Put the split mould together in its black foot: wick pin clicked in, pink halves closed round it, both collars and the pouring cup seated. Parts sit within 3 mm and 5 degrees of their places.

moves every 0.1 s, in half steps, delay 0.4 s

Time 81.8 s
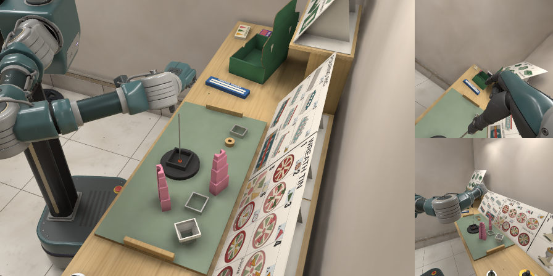C543 R485654457507589544522455587065t515490624i516597625m506544575r490540566l478539560e404625388

R492518463486482509500t500501500i500499500
R492528450482478510500t500512500i500486499m500500498r500500499l501500499
R492536435478472511500t500501500i500499500m500500499r500501500l501500500
R490540428475470512500t500502500r500501500
R487540426473470513500t500499499m500500501r500500501
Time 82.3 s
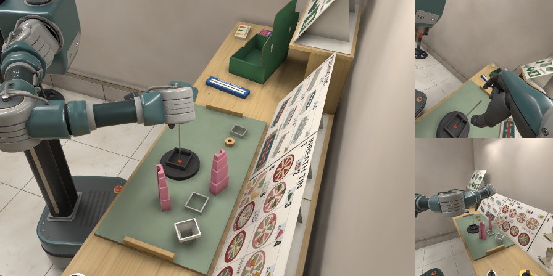C543 R483661443490594533508468594045t515504625i516584625m506544575r490540566l478539560e411622390

R488538428475472512500t500501500
R489536432476474510500
R491530446479478507500
R492520463483484505500
R495510483
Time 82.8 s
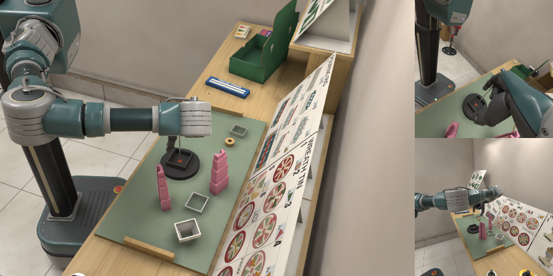C543 R480669426475596511488486598039t515509625i516582625m506544574r490541566l479539560e419620394

R496502495e508494504
hold
hold
R494510502t500502500i500497500
R490518501t500504500i500495500
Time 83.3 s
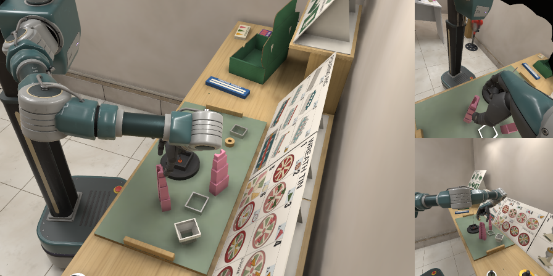C543 R477676413468594492473499596038t515510625i516583625m506544574r490540567l479539560e424620396

R489522499499500498500
R489518499t500504500i500495500
R492516501t500504500i500495500
R492512502i500495500
R494508502t500504500i500495500
